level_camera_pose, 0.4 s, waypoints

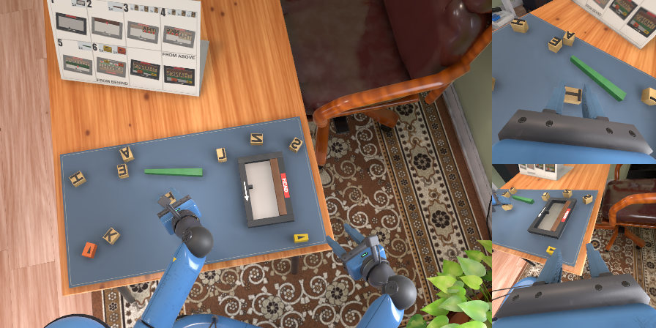R 243 1361 264, -46 57 68, 83 0 56, 46. L -207 1412 379, -44 61 66, 83 0 55, 33. Base. Camera 2211, 0 95 32, 100 0 0
R561840316454557568583500556046 L448853345456561566583500555033 B500500500

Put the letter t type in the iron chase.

L462844343463562570589500546029
